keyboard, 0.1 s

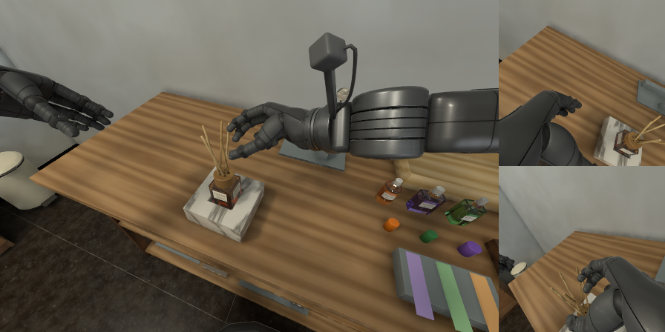R -21 225 274, -82 57 -6, -6 3 100, 47, tips 15 18 125, 24 86 125, 6 73 125, -10 40 66, -21 40 59. L -265 189 281, 76 64 -7, 22 -36 -91, 96, tips 15 12 123, 21 -106 124, 4 -106 125, -13 -107 122, -28 -104 102. Base. Head -4 36. Camera 458, 1 72 69, 100 -1 0

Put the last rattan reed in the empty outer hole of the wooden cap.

R> d17 r8 w10 e3 z9
